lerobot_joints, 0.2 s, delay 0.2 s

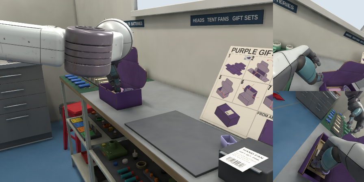R joints 108 38 -81 101 85 -69 -31, 721 -46 82, 13 -23 -96, 3 97 -23, 0, tips 22 46 153, 24 70 155, 9 56 79. L joints 108 65 -86 105 84 -22 66, 809 200 184, 10 -81 -58, -99 -12 0, 30, tips 22 -33 153, 30 -83 155, 6 -83 154. Torso joints 392. Base. Camera 283 -1086 368, 44 86 -26, 88 -47 -6
{"right_j1.pos": 107.6, "right_j2.pos": 38.1, "right_j3.pos": -80.8, "right_j4.pos": 100.9, "right_j5.pos": 85.5, "right_j6.pos": -69.0, "right_j7.pos": -30.9, "right_grip.pos": 0, "right_thumb_x.pos": 21.6, "right_thumb_y.pos": 45.9, "right_thumb_z.pos": 153.2, "right_index_x.pos": 24.4, "right_index_y.pos": 69.8, "right_index_z.pos": 155.0, "right_middle_x.pos": 8.7, "right_middle_y.pos": 56.2, "right_middle_z.pos": 78.6, "left_j1.pos": 108.2, "left_j2.pos": 65.1, "left_j3.pos": -86.3, "left_j4.pos": 104.5, "left_j5.pos": 84.3, "left_j6.pos": -21.6, "left_j7.pos": 65.5, "left_grip.pos": 25, "left_thumb_x.pos": 21.5, "left_thumb_y.pos": -33.3, "left_thumb_z.pos": 153.2, "left_index_x.pos": 29.7, "left_index_y.pos": -83.5, "left_index_z.pos": 154.9, "left_middle_x.pos": 5.7, "left_middle_y.pos": -83.4, "left_middle_z.pos": 154.2, "t1.pos": 391.8, "forward.pos": 0.0, "left.pos": 0.0, "turn_left.pos": 0.0}

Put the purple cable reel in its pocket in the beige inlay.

{"right_j1.pos": 104.8, "right_j2.pos": 39.2, "right_j3.pos": -77.5, "right_j4.pos": 95.5, "right_j5.pos": 97.3, "right_j6.pos": -67.4, "right_j7.pos": -38.4, "right_grip.pos": 0, "right_thumb_x.pos": 22.6, "right_thumb_y.pos": 55.1, "right_thumb_z.pos": 150.1, "right_index_x.pos": 26.3, "right_index_y.pos": 60.9, "right_index_z.pos": 152.1, "right_middle_x.pos": 8.7, "right_middle_y.pos": 56.2, "right_middle_z.pos": 78.6, "left_j1.pos": 108.4, "left_j2.pos": 65.1, "left_j3.pos": -86.2, "left_j4.pos": 104.6, "left_j5.pos": 84.2, "left_j6.pos": -21.7, "left_j7.pos": 65.6, "left_grip.pos": 25, "left_thumb_x.pos": 21.6, "left_thumb_y.pos": -33.0, "left_thumb_z.pos": 153.2, "left_index_x.pos": 29.6, "left_index_y.pos": -83.7, "left_index_z.pos": 154.9, "left_middle_x.pos": 5.9, "left_middle_y.pos": -83.2, "left_middle_z.pos": 154.6, "t1.pos": 390.4, "forward.pos": -0.1, "left.pos": 0.1, "turn_left.pos": 0.0}
